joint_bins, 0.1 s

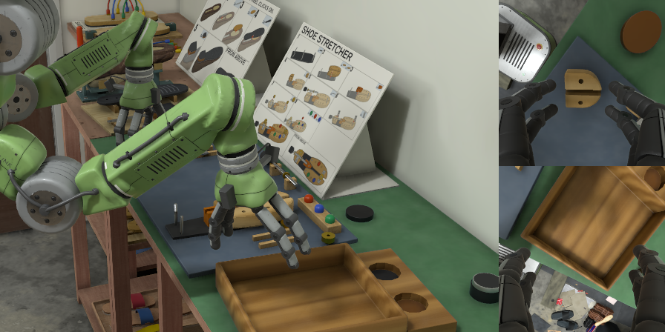R joints 29 -30 65 93 118 158 145, 403 -349 144, 23 -1 -97, 50 -86 13, 126, tips 18 -74 147, 18 74 147, -18 74 147, -18 -74 147. L joints 13 -34 75 69 125 142 -32, 413 275 65, 0 0 -100, 80 59 0, 67, tips 18 42 147, 18 -41 147, -18 -41 146, -18 41 146. Torso joints 724. Base. Camera -99 -1367 816, 39 82 -43, 91 -42 2

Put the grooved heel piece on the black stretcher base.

128 128 128 128 128 128 128 255 128 128 128 128 128 128 128 128 128 128 128 128 128 130 122 130 132 123 131 137 128 128 128 128 128 128 128 128 128 128 128 128 128 128 128 128
